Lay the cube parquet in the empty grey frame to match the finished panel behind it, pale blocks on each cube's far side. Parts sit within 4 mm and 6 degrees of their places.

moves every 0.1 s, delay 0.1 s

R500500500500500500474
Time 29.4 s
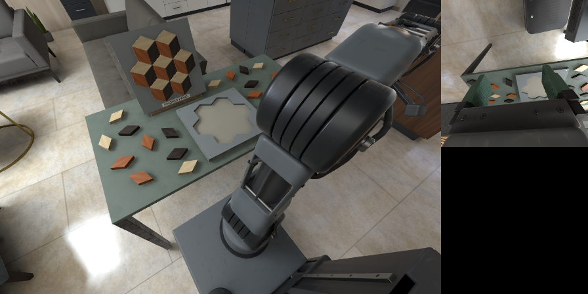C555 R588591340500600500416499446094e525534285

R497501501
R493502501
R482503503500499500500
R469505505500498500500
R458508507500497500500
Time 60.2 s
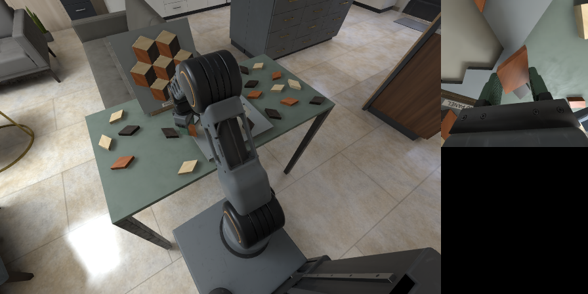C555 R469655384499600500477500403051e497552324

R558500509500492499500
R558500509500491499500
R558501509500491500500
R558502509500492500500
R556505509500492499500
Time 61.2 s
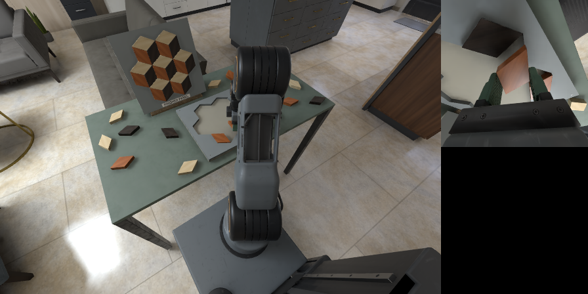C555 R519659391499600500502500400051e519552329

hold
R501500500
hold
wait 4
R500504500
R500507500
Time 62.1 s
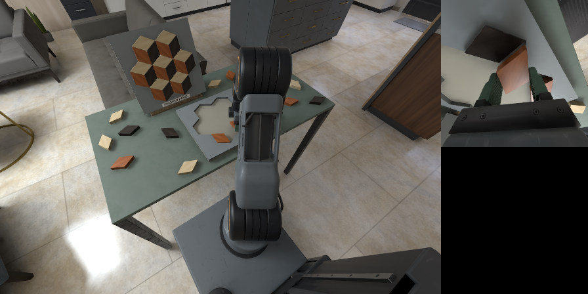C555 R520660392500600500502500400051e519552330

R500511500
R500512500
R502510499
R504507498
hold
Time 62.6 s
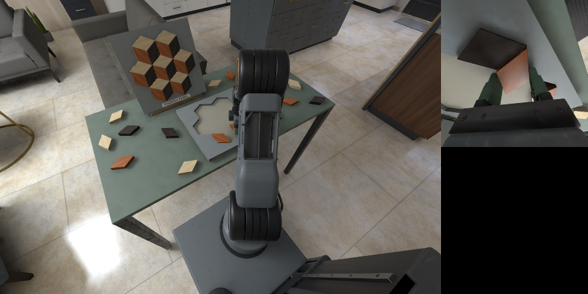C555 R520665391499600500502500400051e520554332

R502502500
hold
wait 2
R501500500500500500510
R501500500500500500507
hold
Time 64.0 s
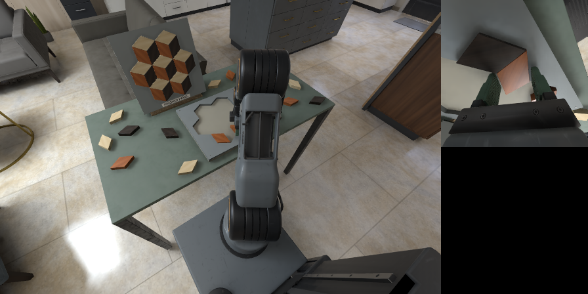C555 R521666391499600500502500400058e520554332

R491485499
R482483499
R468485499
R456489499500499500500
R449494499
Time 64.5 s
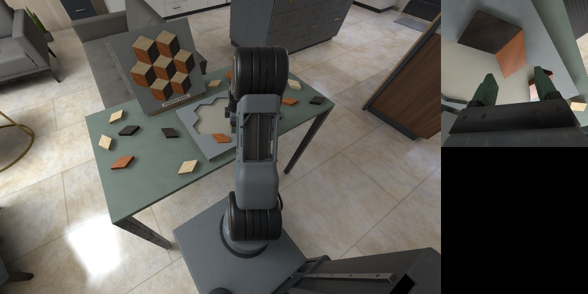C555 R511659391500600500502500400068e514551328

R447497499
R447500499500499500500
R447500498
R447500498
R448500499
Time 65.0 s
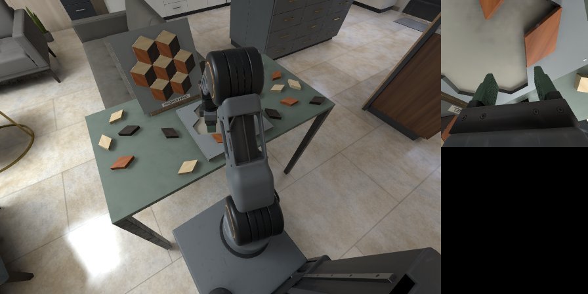C555 R484657390500600500504500400068e502553328

R447500499
R447501499500499501500
R447503498
R448505498500499500500
R449508499
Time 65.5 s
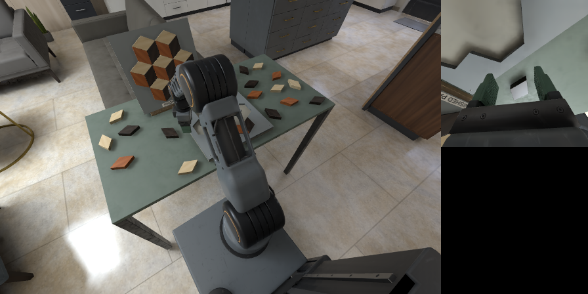C555 R456658389500600500505500400068e489560329

R453511499
R462513499500499501500
R472513499
R483510500
R492507500
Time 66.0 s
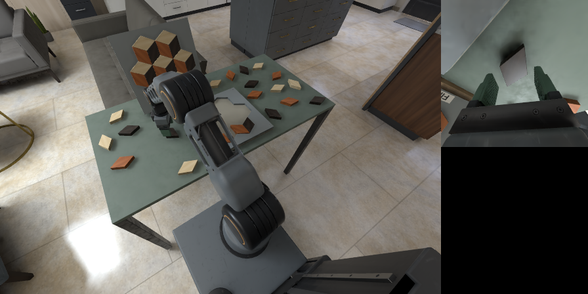C555 R436664389500600500506500400068e479569331

R498503500
hold
hold
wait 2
R500495500
R501491500
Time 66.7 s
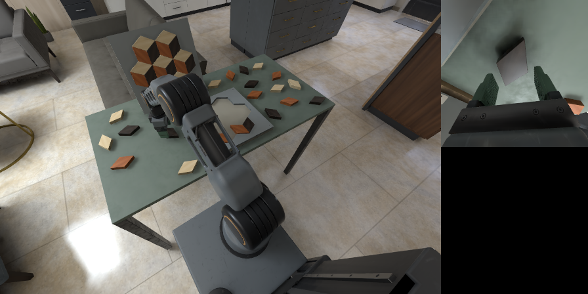C555 R435665389500600500506500400068e479569331

R506493501
R511499501
R510504501
R506507500
R503506500
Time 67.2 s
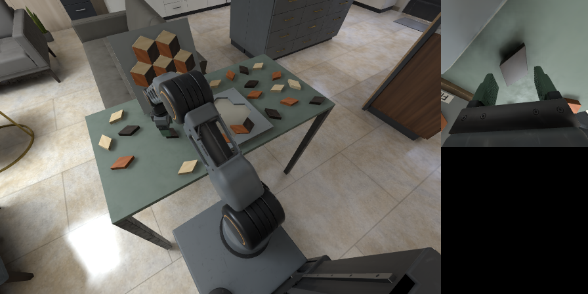C555 R438664389500600500506500400068e480568331

R501503500
hold
hold
hold
R500505500
R499510500
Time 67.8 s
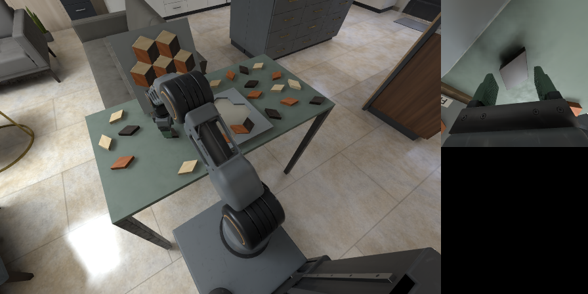C555 R439665389500600500506500400068e480568332

R499510500
R499507500
hold
hold
hold
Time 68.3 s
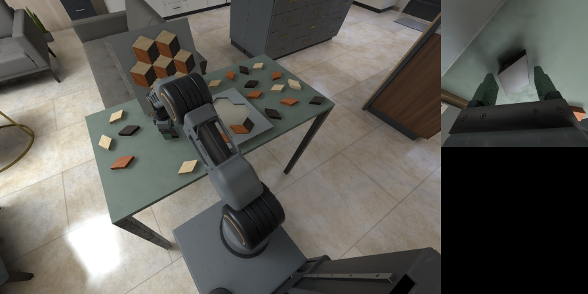C555 R439669389500600500506500400068e480570333

R500500500500500500480
hold
hold
hold
hold
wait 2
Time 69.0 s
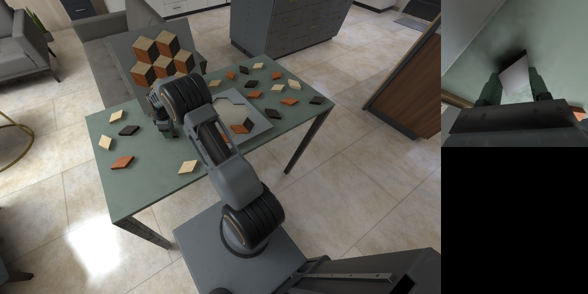C555 R439669389500600500506500400051e480570333

R500500500500500500497
R500500500500500500497
R500500500500500500497
R500500500500500500497
R501499500500500500497
R501493500500500500497
R501486500500501500497
R506477500500503500497
R513472499500506500497
R525474498500511500497
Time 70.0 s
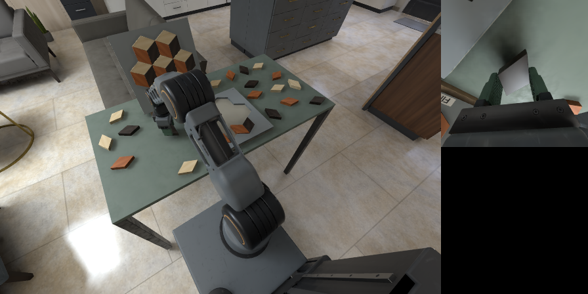C555 R441661389500600500502500400051e483565330

R536481498499515500500
R543490498499518500500
R545496498500519500500
R545500497500519499500
R545500498500519499500
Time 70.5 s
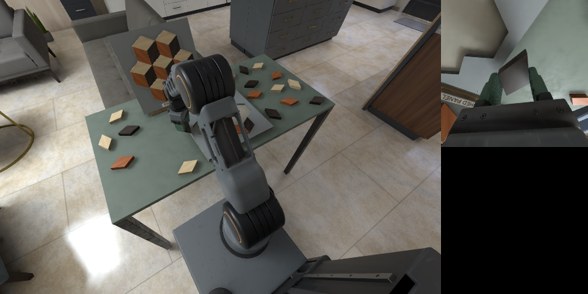C555 R462655387500600500471500404051e494555327

R545500498500520500500
R545499497500520500500
R544500497500519500500
R545500498500519500500
R545501498500519500500
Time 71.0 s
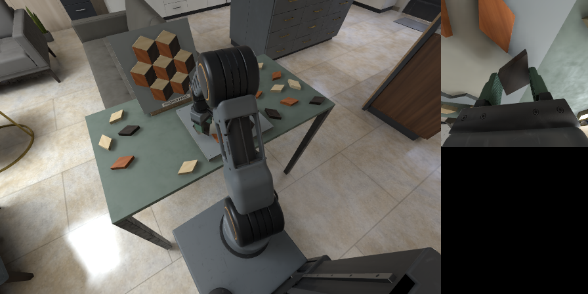C555 R486655386499600500440500420051e505550325

R545502498500519499500
R543505497500519499500
R540506497500517500500
R533507498500514500500
R525506499500510500500
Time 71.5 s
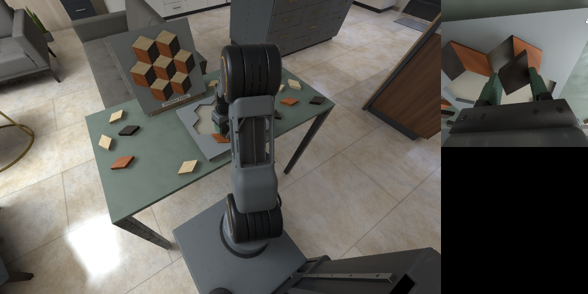C555 R506658385499600500418500443051e513548324

R514506499500506499500
R506504500500503499500
R502502500500501500497
R501500500500500500497
R500500500500500500497
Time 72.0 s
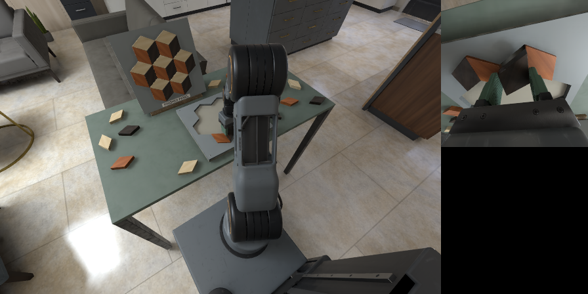C555 R511660385500600500415500448051e515549325

R500500500500500500497
R500500500500500500497
R500499500500500500497
R500499500500500500497
R500500500500500500497
R500500500500500500497
R500500500500500500497
R500500500500500500497
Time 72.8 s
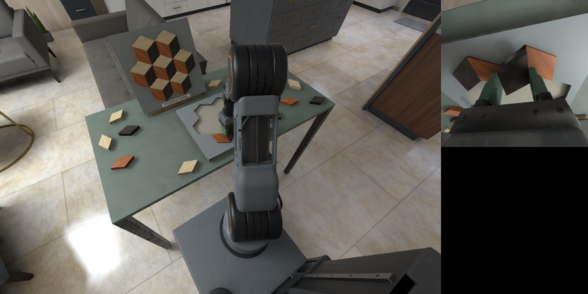C555 R511659385500600500415500448051e515549325

R500502500500500500497
R500505500499500500497
R500506500499500500497
R500506500500500500497
R500506500500500500497
R500507500500500500497
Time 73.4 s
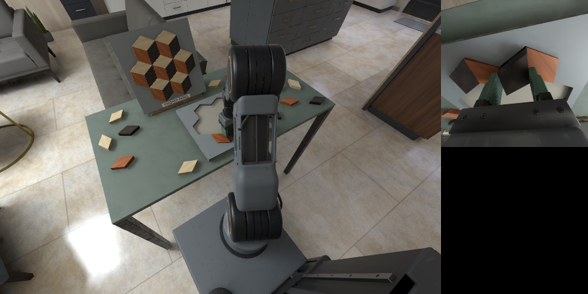C555 R511662385500600500415500448051e515550327

R501506499500500500497
R501505498500500500497
R501503499500500500497
R500502500
hold
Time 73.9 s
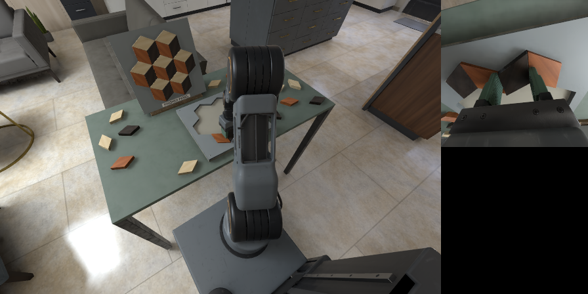C555 R511665384500600500415500448051e515551328

hold
R500500500500500500517
hold
hold
hold
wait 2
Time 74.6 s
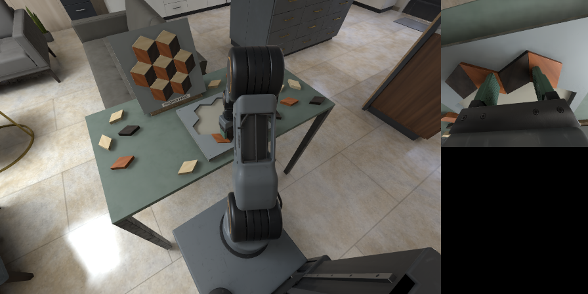C555 R511665384500600500415500448068e515551328

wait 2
R500496500
R499492499500501500500
R494487495500503500500
R488485489500506500500
R478486482500511500500
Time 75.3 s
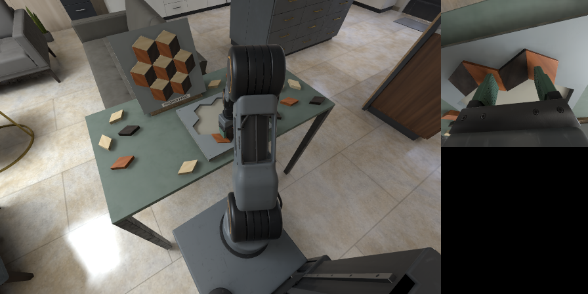C555 R509660382500600500413500451068e514548324

R471489475500515500500
R467494472500517500500
R466498471500518500500
R465500470500518500500
R465500469499518501500
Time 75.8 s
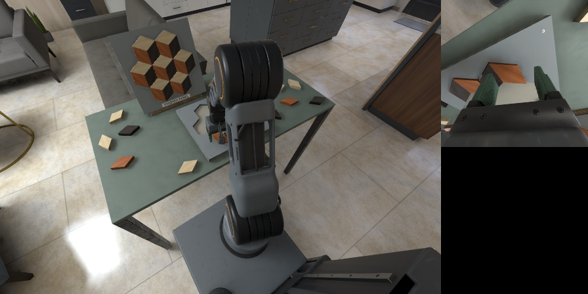C555 R494657370500600500403501476068e508543315

R465500469499518501500
R465501470499518501500
R465502471500518500500
R465505470500519500500
R467509471500518501500
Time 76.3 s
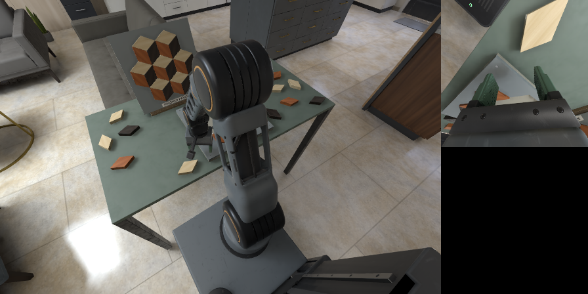C555 R476658354501600500400501509068e501541308

R469511473499516501500
R475512479499513501500
R481513484499510500500
R488511490500506500500
R494507495500503500500
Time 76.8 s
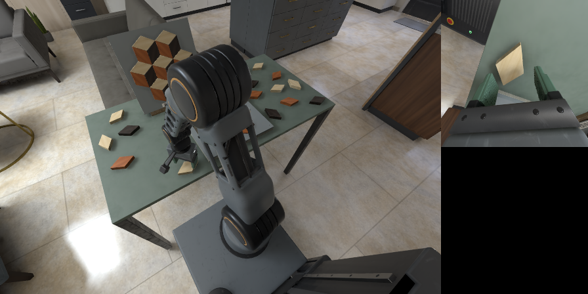C555 R463664343501600499405501532068e493543307

hold
hold
hold
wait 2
R500496500
R501492500
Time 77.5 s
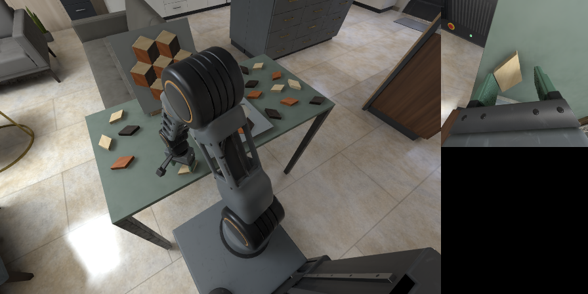C555 R462665342500600499406501534068e493543307

R506493500
R510498501
R509504501
R506508501
R503506500
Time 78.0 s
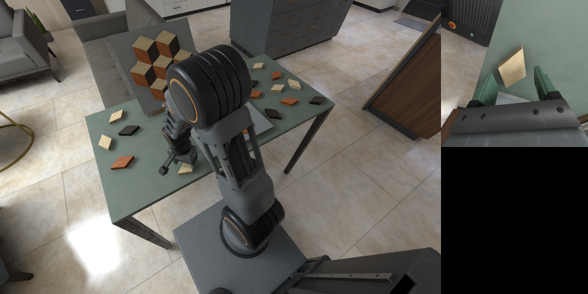C555 R465664342500600499406500534068e495543307

hold
hold
R500500500
hold
hold
R500505500
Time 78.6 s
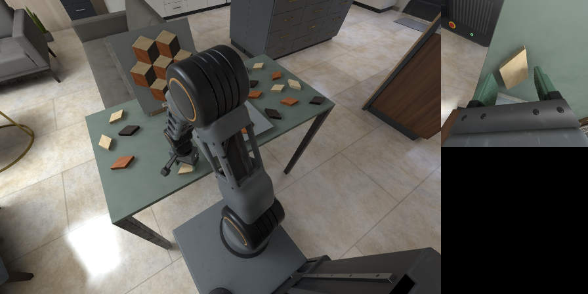C555 R466665342500600499406500534068e495543307

R500510499
R500510499
R500507500
R500503500500499501500
hold
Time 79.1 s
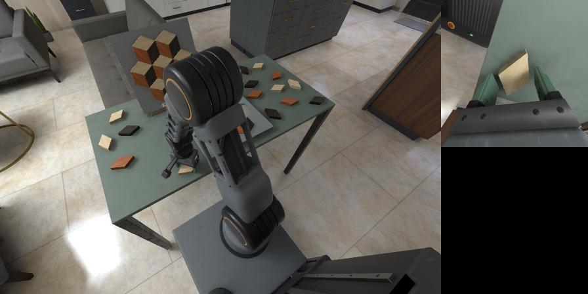C555 R465668342500600499406500533068e493545310

R500500500500500500500
hold
hold
R500500500500500500480
hold
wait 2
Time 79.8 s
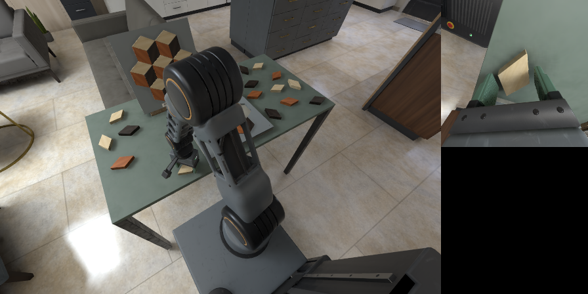C555 R465669342500600499406500533065e493545310

hold
hold
hold
hold
R500493500500500500497
R501486501500500500497
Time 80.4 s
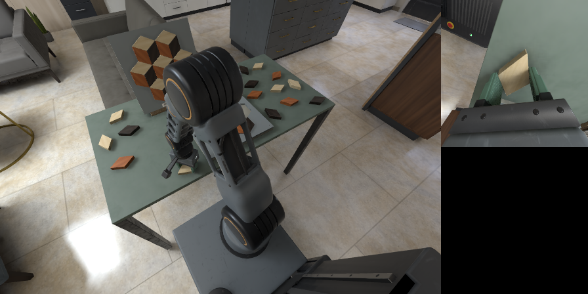C555 R465667342500600499406500533051e493544309

R505477505500500500497
R511473512500501500497
R520474522500502500497
R528481531500502500497
R532490537500503500497
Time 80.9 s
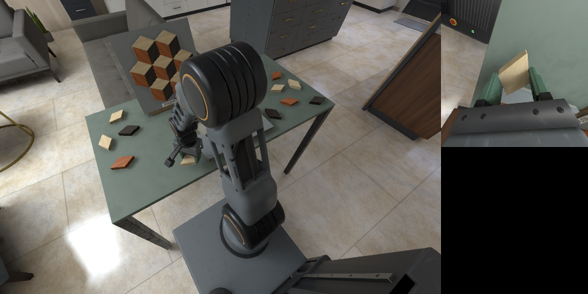C555 R473656350500600499406500535051e502540305

R534497539500503500497
R535500539500503499497
R535501539500503499497
R536501539500503500497
R536501540501503500497
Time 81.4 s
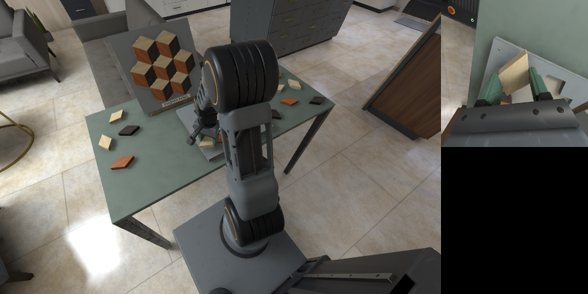C555 R493655372499600499409500541051e508543315

R535500540501502499497
R535501539500502499497
R535502539500503500497
R535504539500503500497
R533505537500503500500
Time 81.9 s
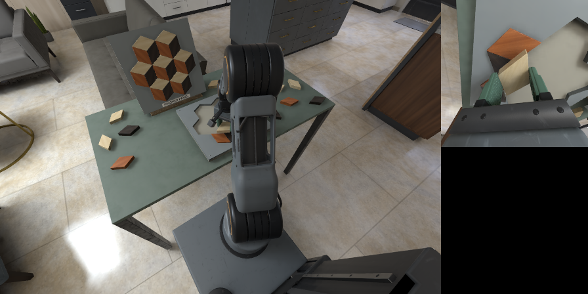C555 R509656391499600499410500544051e514550327

R531506535500503499500
R526507529
R519507521501501500500
R511506512501501500500
R505504506
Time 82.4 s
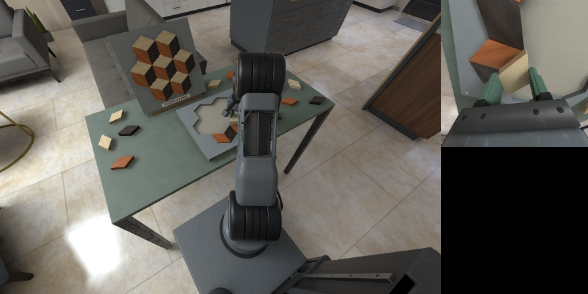C555 R521659404499600499412500547051e520558336

hold
hold
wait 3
R500504500
R500507500
R500510500
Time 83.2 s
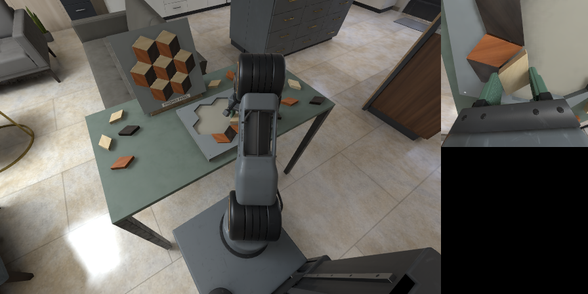C555 R521661404499600499412500548051e520560337

R500509500
R501508499
R502506498
hold
R500501500
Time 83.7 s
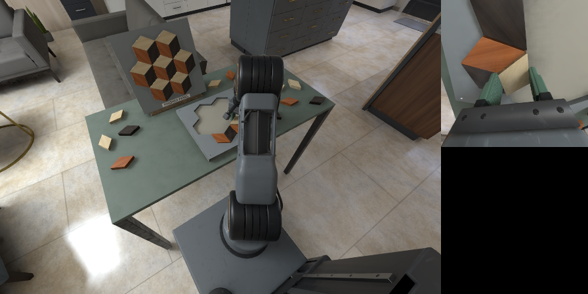C555 R522665404499600499412500548051e520561338

hold
hold
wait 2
R500500500500500500517
hold
hold
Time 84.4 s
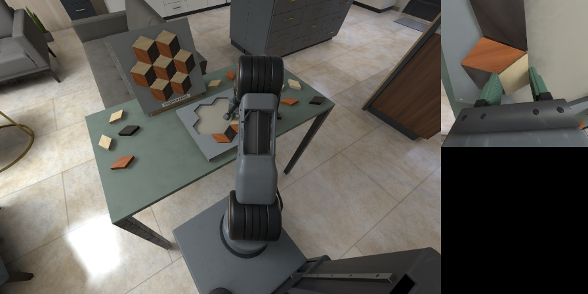C555 R522665404500600499412500548052e520561339

hold
hold
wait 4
R499496500
R498492499
R491487496
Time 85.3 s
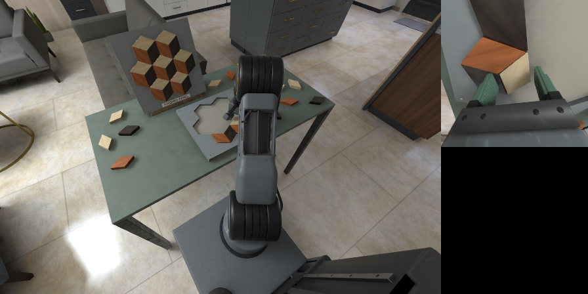C555 R521663404500600499412500548068e520560338

R482485492
R467486487500499500500
R456490481
R448494478500499500500
R447497477500499500500
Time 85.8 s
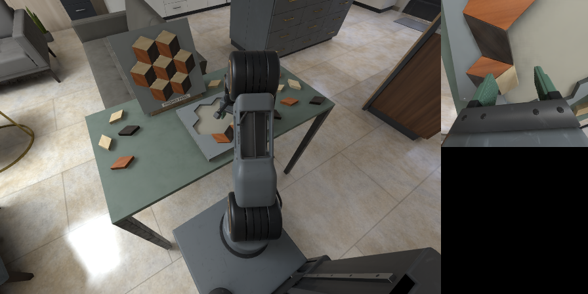C555 R507658397500600499412500547068e512554331

R447500477
R447500477500499501500
R447500477
R447500477500499500500
R446500477500498500500
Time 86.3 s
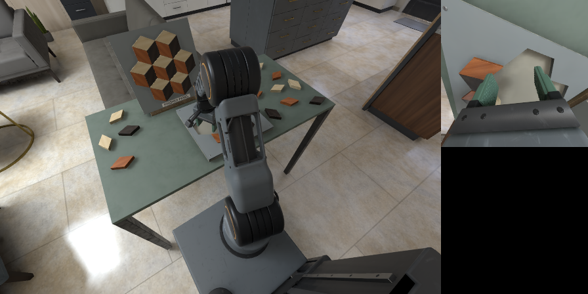C555 R479657385500600500411500545068e500551325

R446500477
R447500477
R448500478499499501500
R447500477
R447500477500499500500
